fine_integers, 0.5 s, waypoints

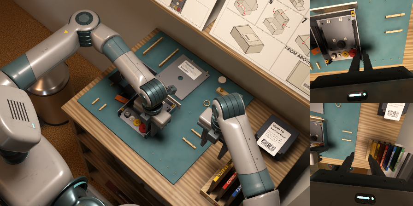R 499 -331 186, 0 0 -100, 1 -100 0, 56. L 470 -99 41, 0 0 -100, 1 -100 0, 12. Base. Camera -27 -510 1331, 40 32 -86, 67 -74 3
49906,-33061,18560,-31383,-123,31,5642,46984,-9903,4117,31399,202,-13,1234,0,0,0

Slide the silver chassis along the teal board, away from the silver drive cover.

49907,-33047,18547,-31382,-122,32,5642,46986,-9913,3824,31388,215,-6,532,-1,-1,-3
